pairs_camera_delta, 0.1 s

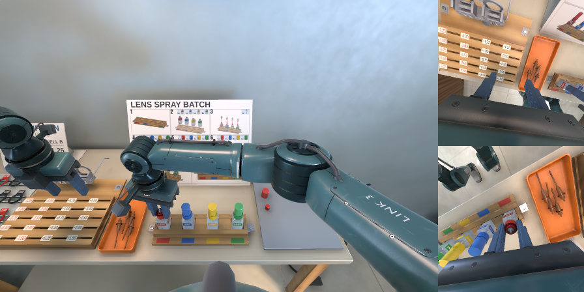R -157 179 526, 0 78 63, -97 -14 18, 24. L -377 112 488, -1 69 72, 100 -1 2, 60. Base. Head 0 40. Camera 1363, 0 -76 -64

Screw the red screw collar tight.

R: position x=+0 y=+0 z=+0 rotation rx=+0.0 ry=+17.1 rz=+13.8 grip=-8 | L: position x=+0 y=+0 z=+0 | base forward=+0 left=+0 turn_left=+0.0 | head pan=-0.1 tilt=+0.0
